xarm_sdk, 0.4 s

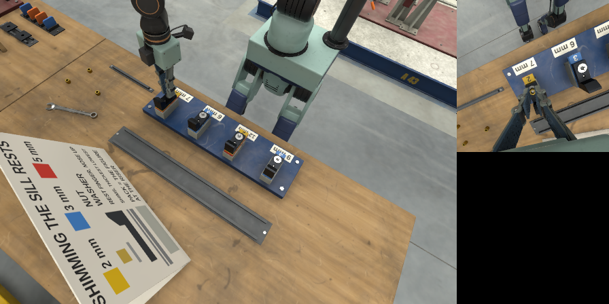R 396 -207 102, 1 0 -100, 17 99 1, 12. Base. Camera 752 194 689, -43 -20 -88, -55 83 8
arm.set_servo_cartesian([396.0, -207.3, 102.2, 179.7, 0.5, 170.4])
arm.set_gripper_position(75)
base.move(0.0, 0.0, 0.0)

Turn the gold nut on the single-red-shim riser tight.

arm.set_servo_cartesian([394.6, -207.4, 102.3, 180.0, 0.3, 169.9])
arm.set_gripper_position(138)
